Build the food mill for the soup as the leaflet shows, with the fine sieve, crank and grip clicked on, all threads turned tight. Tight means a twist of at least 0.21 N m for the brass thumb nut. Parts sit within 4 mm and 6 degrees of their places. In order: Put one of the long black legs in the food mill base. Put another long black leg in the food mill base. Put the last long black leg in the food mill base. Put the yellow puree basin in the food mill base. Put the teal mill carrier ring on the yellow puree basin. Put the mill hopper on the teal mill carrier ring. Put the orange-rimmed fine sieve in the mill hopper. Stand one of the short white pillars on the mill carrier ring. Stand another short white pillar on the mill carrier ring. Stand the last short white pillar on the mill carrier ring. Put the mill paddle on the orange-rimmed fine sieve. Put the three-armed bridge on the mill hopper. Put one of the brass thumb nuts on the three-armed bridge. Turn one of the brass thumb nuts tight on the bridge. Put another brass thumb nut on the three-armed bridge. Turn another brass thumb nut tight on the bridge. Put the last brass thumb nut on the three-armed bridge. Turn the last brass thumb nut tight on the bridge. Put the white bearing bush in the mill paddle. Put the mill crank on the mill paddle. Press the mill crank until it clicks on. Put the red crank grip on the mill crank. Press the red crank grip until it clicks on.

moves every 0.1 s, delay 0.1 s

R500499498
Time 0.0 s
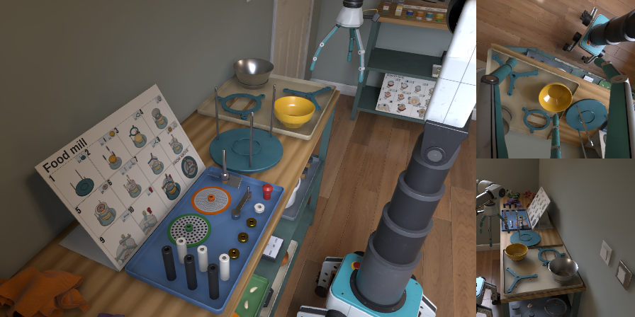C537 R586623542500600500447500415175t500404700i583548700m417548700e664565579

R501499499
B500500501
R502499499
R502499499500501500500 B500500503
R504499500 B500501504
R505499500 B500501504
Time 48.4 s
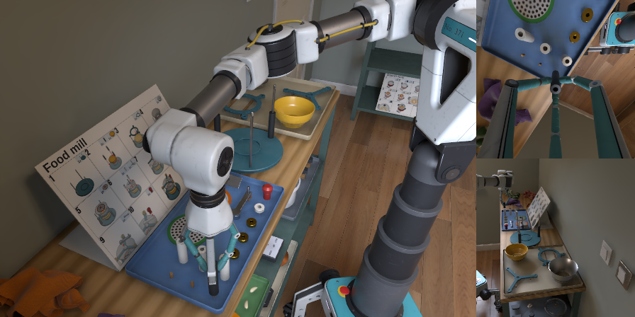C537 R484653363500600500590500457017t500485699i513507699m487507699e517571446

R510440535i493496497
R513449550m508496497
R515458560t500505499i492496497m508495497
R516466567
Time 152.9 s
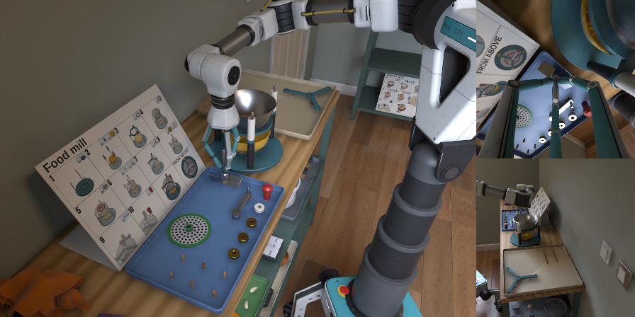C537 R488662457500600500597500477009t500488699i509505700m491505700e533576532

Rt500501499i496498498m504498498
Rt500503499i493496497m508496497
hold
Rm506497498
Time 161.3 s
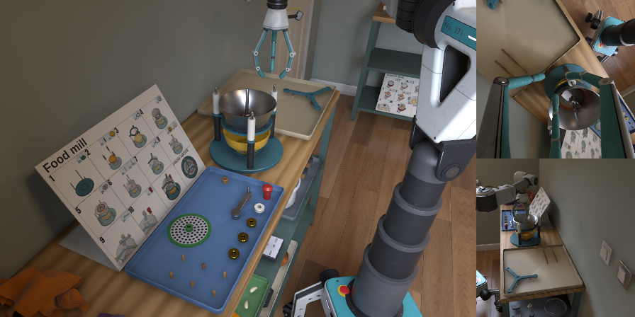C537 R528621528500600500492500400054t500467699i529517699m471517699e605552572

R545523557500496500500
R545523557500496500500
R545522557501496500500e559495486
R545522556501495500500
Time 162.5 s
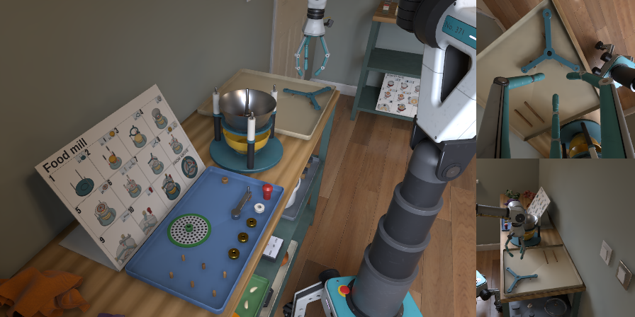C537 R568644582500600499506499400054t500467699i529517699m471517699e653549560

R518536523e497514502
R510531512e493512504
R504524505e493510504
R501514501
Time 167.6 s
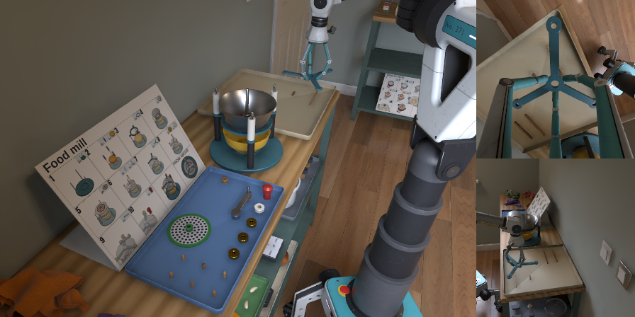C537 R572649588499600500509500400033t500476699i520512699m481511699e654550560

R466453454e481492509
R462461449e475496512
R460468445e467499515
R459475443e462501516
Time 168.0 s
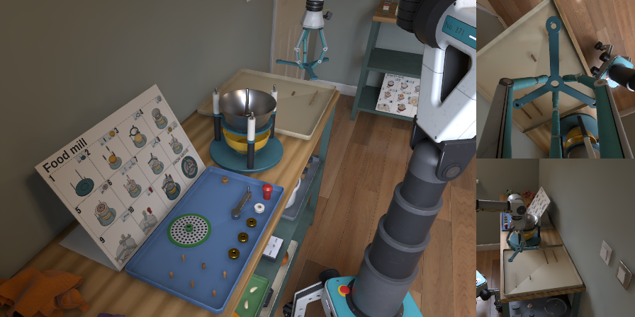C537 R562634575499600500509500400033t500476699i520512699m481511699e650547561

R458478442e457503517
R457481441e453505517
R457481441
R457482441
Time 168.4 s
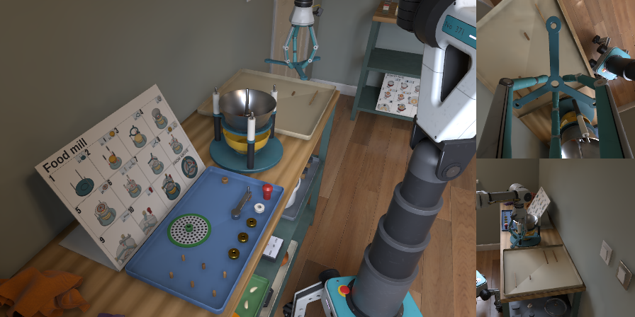C537 R549627557500600500509500400033t500476699i520512699m481511699e638547567

R457481441
R457481441
R457481440
R458482440
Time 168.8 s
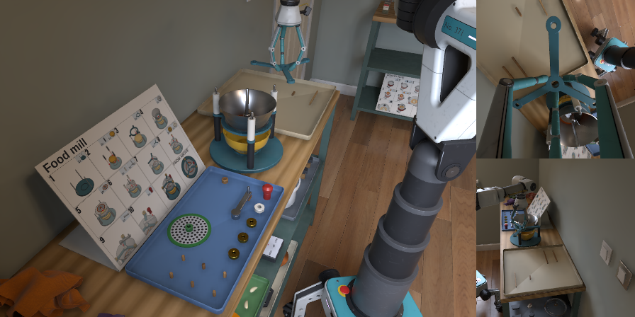C537 R535621539500600500509500400033t500476699i520512699m481511699e618549571

R458482441
R458482441
R458481441
R460482443
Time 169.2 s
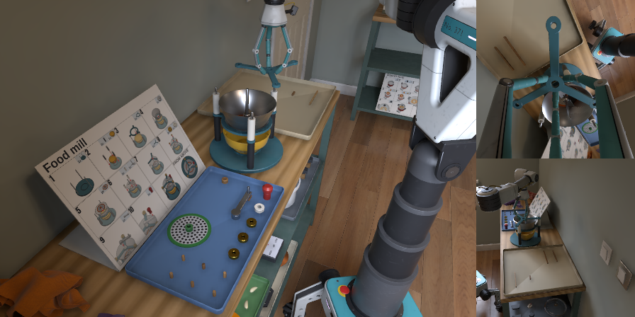C537 R522616521500600500509500400033t500476699i520512699m481511699e594553571

R463483446e434506481
R468488453
R475494461
R483502474
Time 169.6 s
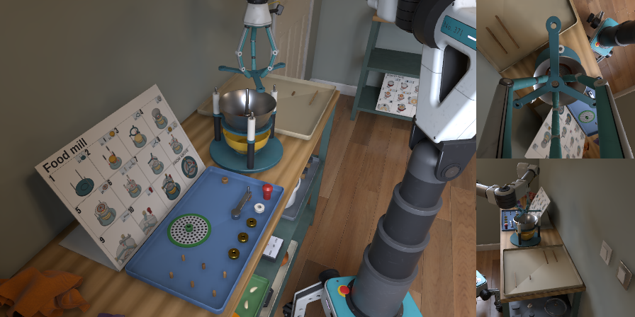C537 R509611504500600500509500400033t500476699i520512699m481511699e572556565

R492507485
R497507493
hold
Rt500510497i489491496
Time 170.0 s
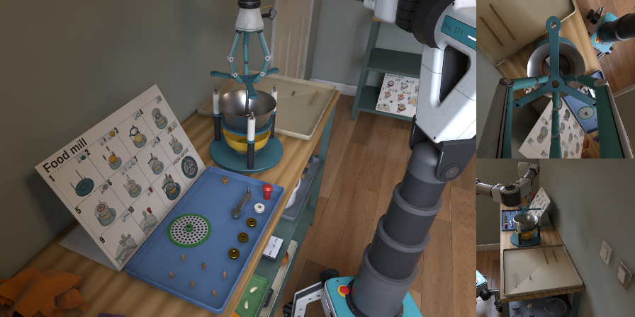C537 R505613498500600500509500400033t500476699i520512699m481511699e564557561

R501499499
R502498499500499500500
hold
R502498499
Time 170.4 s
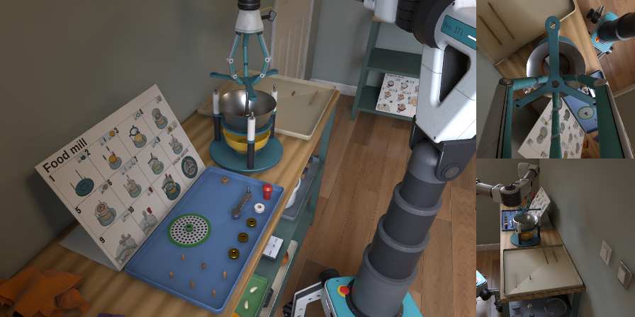C537 R505614498500600500509500400033t500476699i520511699m481511699e564557561

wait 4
R502498499
R503498499
hold
hold
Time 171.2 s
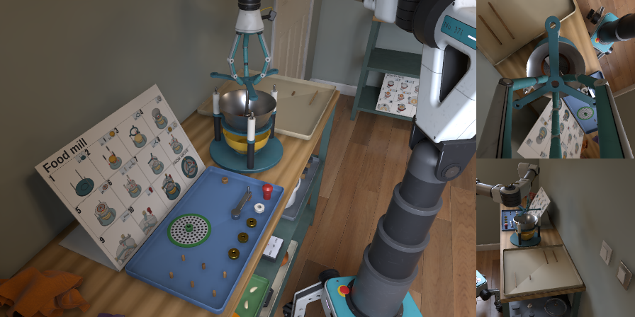C537 R505614498500600500510500400033t500476699i520511699m481511699e564557561

Ri488493496m511492496
hold
hold
R501505498500502500500
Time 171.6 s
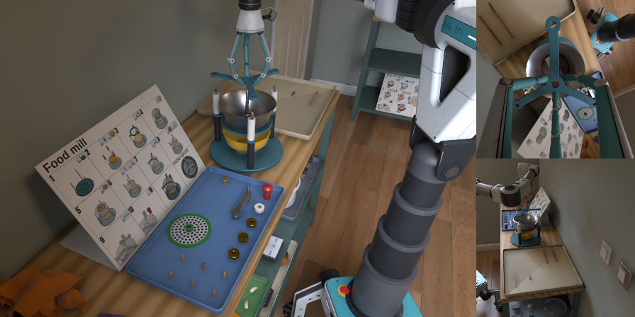C537 R505614498500600500510500400033t500476699i520511699m481511699e565557561

R501511498500503500500
R502515498500503500500
R502515498
R502514499
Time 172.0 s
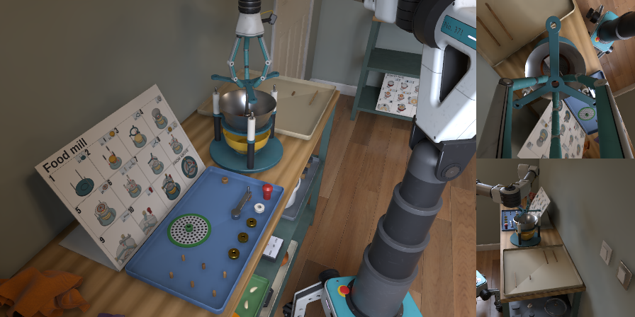C537 R505616498500600500507500400033t500476699i520512699m481511699e565557562

R502513499
R501512499
R501511499
R501510499
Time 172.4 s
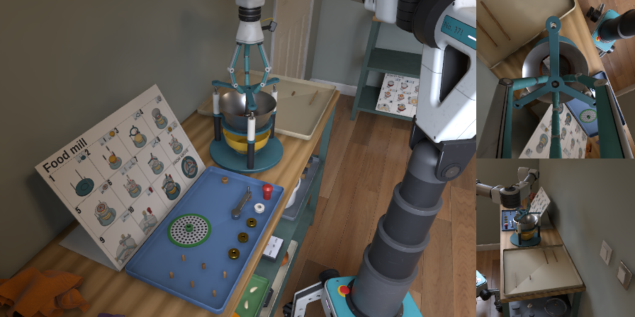C537 R505621498500600500507500400033t500476699i520512699m481511699e565559562

R501508499
hold
R502502498
hold
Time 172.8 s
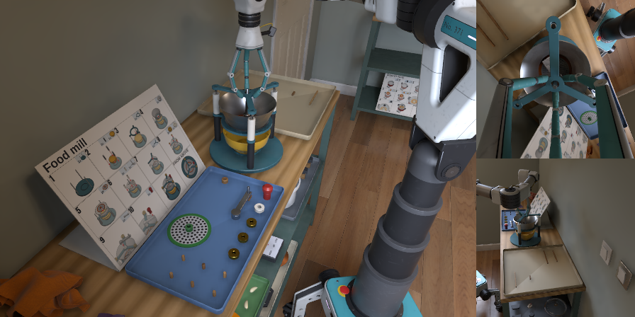C537 R505624498500600500507500400033t500476699i520512699m481511699e566559562

R502499499
hold
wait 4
R501500499
R501501499
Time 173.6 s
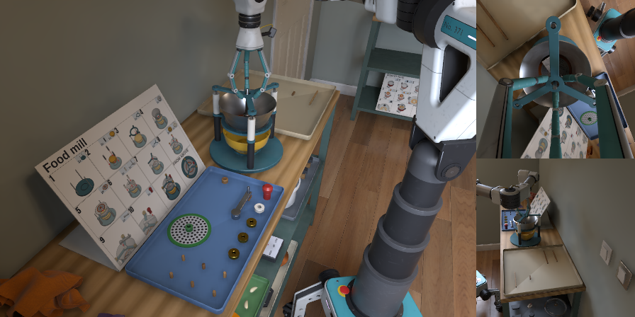C537 R505625498500600500507500400033t500476699i520512699m481511699e566559562

R501503499
R501504499
R501505499
R501505499
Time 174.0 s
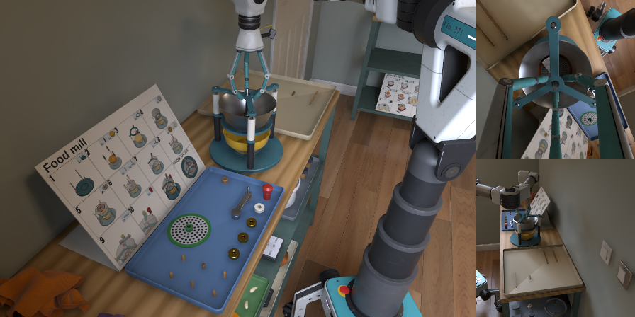C537 R505626498500600500507500400033t500476699i520512699m481511699e566560562

hold
hold
hold
hold
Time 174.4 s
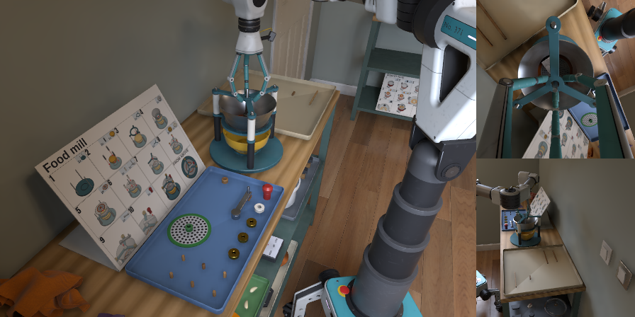C537 R505628498500600500507500400033t500476699i520512699m481511699e566560562

R502498499500501500500
R502498500
hold
Ri489491496m511491496
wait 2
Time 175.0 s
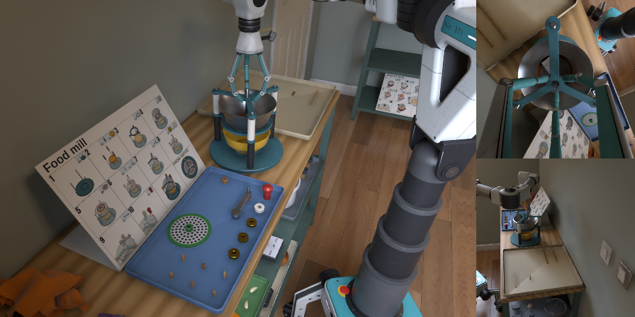C537 R505628498500600500506500400033t500476699i520511699m481511699e566560562

hold
R501501500
R501503499t500507498i491494497m508493497
Rt500502499i497498499m503498499
Rt500499500i501500500m499500500
Rt500499500i501501500m499501500
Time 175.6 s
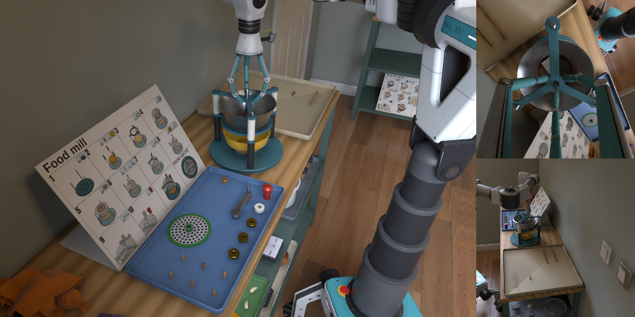C537 R505629498500600500506500400035t500476698i521512699m480512699e566560562

Rt500498500i501501500m498501500
Rt500498500i502501500m498501500
Rt500495500i505502500m495502500
Ri505502500m495502500
Rt500497501i503502500m496502500
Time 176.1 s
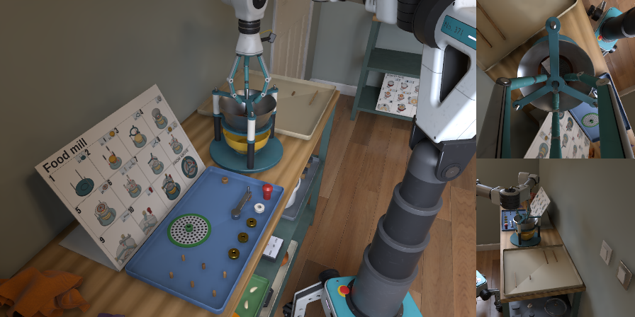C537 R505629498500600500506500400045t500471699i525514699m476514699e566560562

hold
R501497499
R501488499
R501475498
R501459494500497500500
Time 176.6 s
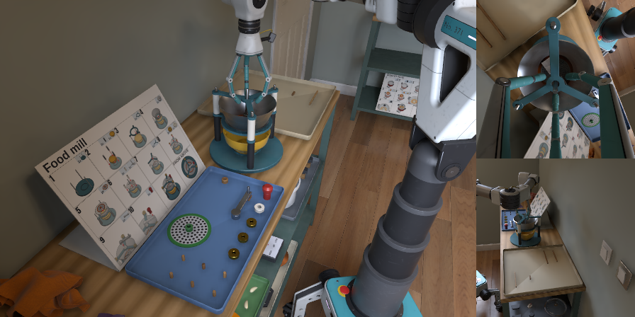C537 R505628498500600500506500400049t500469700i527515699m473515699e566560562

R501451486500491500500
R502464467500478500500e477492489
R502484447500464500500
R502503433501453500500
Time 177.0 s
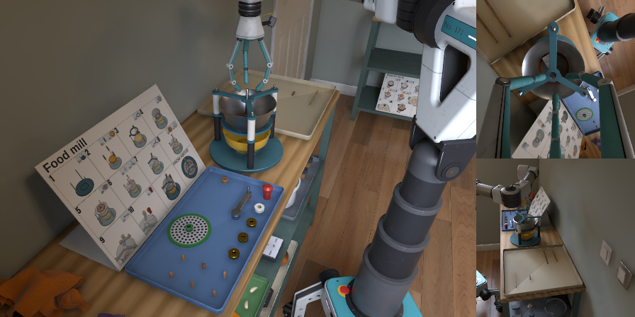C537 R505616495500600499514499401049t500469700i527515699m473515699e563558560

R502513426500448500500
R503517424500447500500
R503519424500447500500
R503519424499447501500
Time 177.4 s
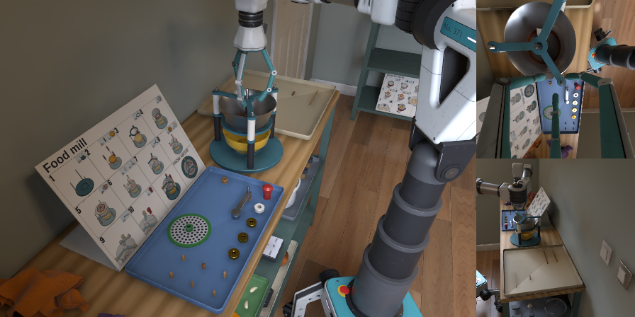C537 R505618474501600500562500421049t500469700i527515699m473515699e547560550

R503519423499447500500
R503520424499446500500
R503520424500446500500
R503525426500448501500e466513444
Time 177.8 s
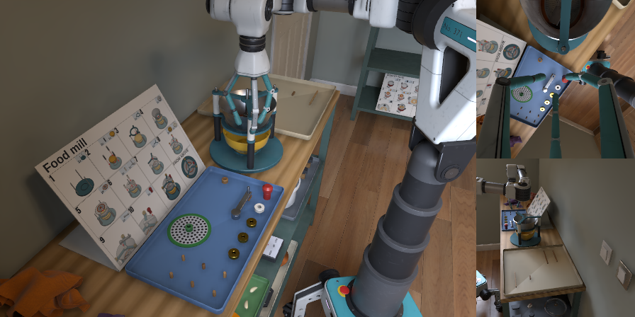C537 R506625450501600500595499468049t500469700i527515699m473515699e531564533

R503530428499450501500e471513444
R503540435499454501500
R503548442499459500500t500503500i498499500m502499500
R502556454499467500500i497498500m503499500
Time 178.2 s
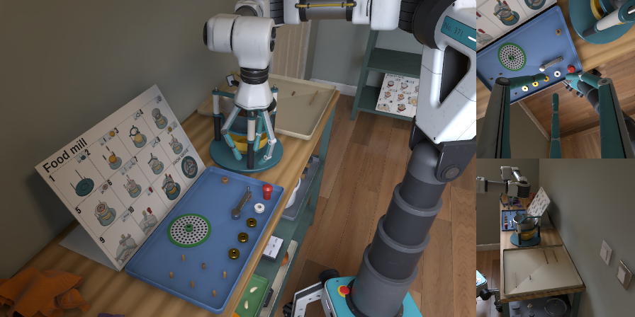C537 R506634428501600500597499522049t500469700i527515699m473515699e520568514

R502560465499475500500t500507498i491495498m508495498
R502557477499484501500t500501500i499500500m500500501
R502551486499490501500t500504499i496498499m504498499
R502539492t500498501i503502501m498501501
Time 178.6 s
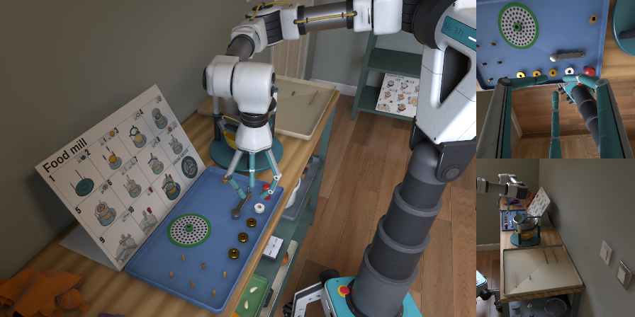C537 R506652415501600500586499551037t500475699i521512698m478512698e518577503

R501528496
R502516498
hold
R501502499
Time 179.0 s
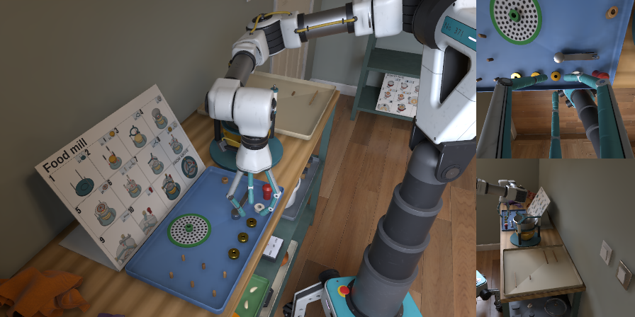C537 R507663413501600500583500555041t500473699i523514699m477513699e519582501

hold
hold
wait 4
R501507500
R501516500
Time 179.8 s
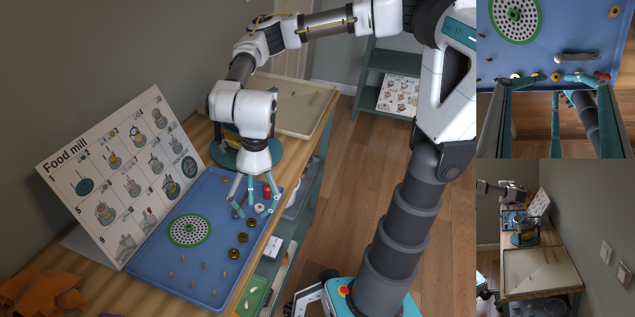C537 R507663413500600500583500555042t500473699i524514699m477513699e519582501

R501524500
R501527499
R501524499
R502519499
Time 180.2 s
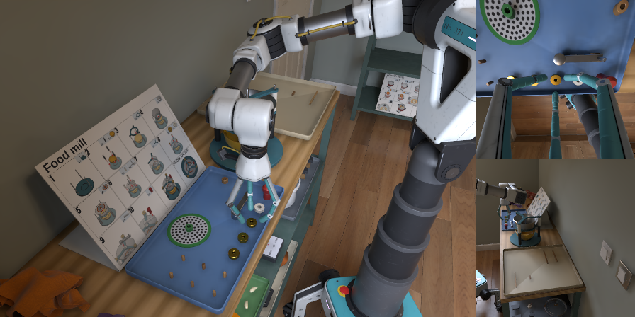C537 R506670413500600500583500555042t500473699i524514699m476513699e520585501

hold
R501505499
hold
Rt500503500i498499500m501500501
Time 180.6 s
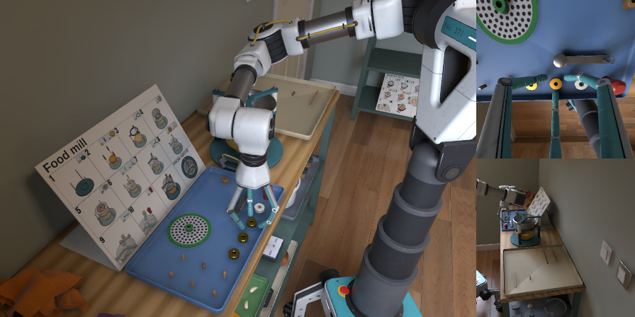C537 R506674413500600499584500555040t500473699i524514699m479512699e520587500

Rt500508500i493496500m505497501
Rt500501500i499499500m500500501
Rt500505498i493496498m506497498
Rt500507498i491495497m509495497
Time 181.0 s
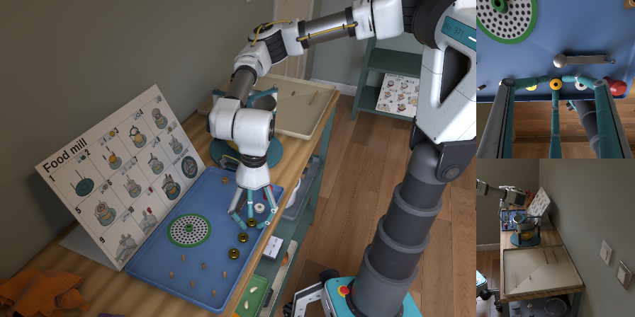C537 R507675413501600499583500555030t500478699i519511699m482510700e520588500

Ri491495498
hold
Rt500504499
hold
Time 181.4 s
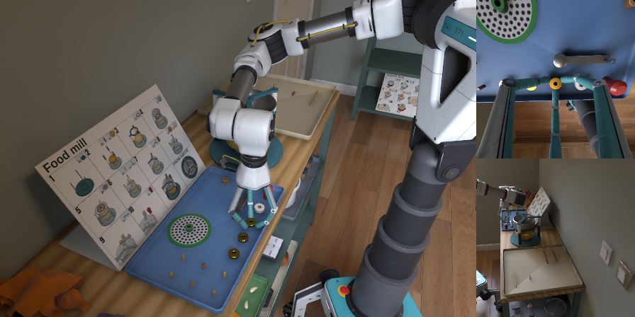C537 R507675413500600500583500555023t500482698i516509698m485508698e520588500

hold
R501489500m506497498
R501477500
R501459501500498500500
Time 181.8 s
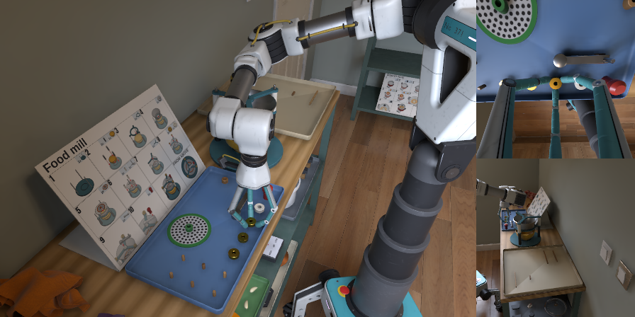C537 R507674413500600500583500555023t500482698i516509698m485508698e520587500

R502446503500496500500
R503436509501492500500
R504432514501487500500
R506432523501480500500
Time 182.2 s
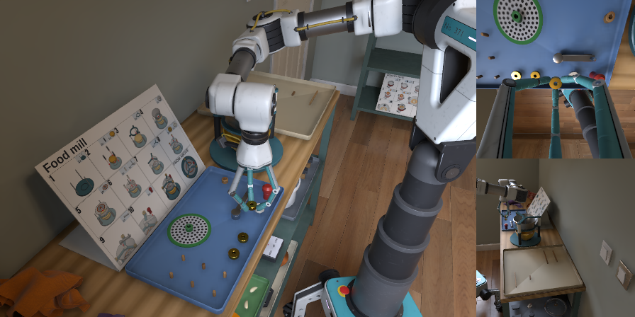C537 R507657415500600500581500559023t500482698i516509698m485508698e519581502

R508434531500474500500
R510440541500466500500
R511446548500460500500
R512454555501454499500
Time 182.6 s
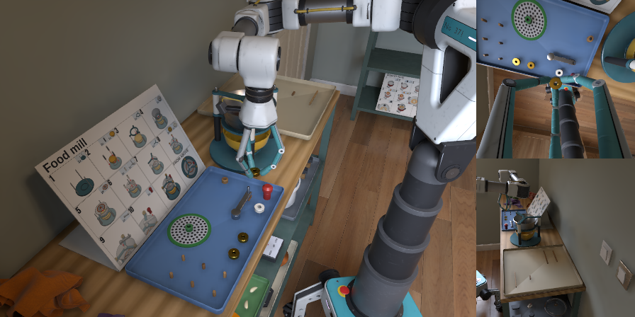C537 R509638425500600499560501580023t500482698i516509698m485508698e520570512

R513461560501449499500e530476558
R514469564501445499500e536479559
R515475567501443500500
R516481569501441500500
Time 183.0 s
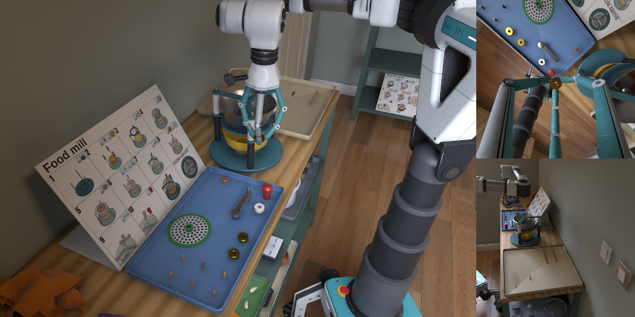C537 R512626444500600500510500599023t500482698i516509698m485508698e528562529

R516484570500441500500
R515485570500440500500i493497498m507498499
R515485570501440500500
R515485570501440500500
